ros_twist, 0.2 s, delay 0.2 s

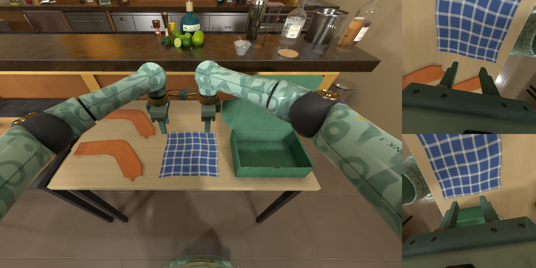R 573 -25 187, 0 -1 -100, 100 1 0, 46. L 572 143 182, 0 0 -100, -100 1 0, 46. Base. Head 0 49. Camera 140 0 624, 66 0 -75, 0 -100 0

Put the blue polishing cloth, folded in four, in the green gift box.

right_twist: {linear: {x: -0.002, y: -0.001, z: -0.096}, angular: {x: 0.00, y: 0.00, z: 0.00}}
right_gripper: {position: 0.046}
left_twist: {linear: {x: -0.003, y: 0.001, z: -0.096}, angular: {x: 0.00, y: 0.00, z: 0.00}}
left_gripper: {position: 0.046}
cmd_vel: {linear: {x: 0.000, y: 0.000}, angular: {z: 0.00}}
head: {pan: 0.00, tilt: 0.00}
